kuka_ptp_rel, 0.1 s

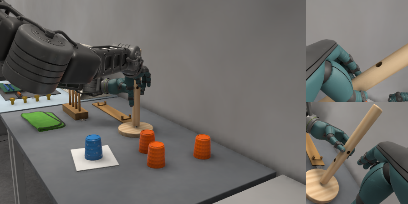R joints 33 58 -50 106 66 -29 -5, 564 -191 993, 26 23 -94, 71 62 35, 96, tips 15 -12 123, 21 106 124, 4 106 125, -13 107 122. L joints 28 0 -24 54 117 -36 -18, 642 -67 982, -2 -100 1, -100 2 -1, 24, tips 15 -25 124, 21 -63 126, 4 -64 125, -13 -63 122. Torso joints 454. Base. Camera 7 -1094 1262, 55 79 -27, 82 -56 2

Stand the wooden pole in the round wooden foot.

L: PTP_REL {A1 -0.13, A2 -0.06, A3 0.17, A4 -0.16, A5 0.08, A6 -0.18, A7 -0.33}
L: GRIP(9.0)
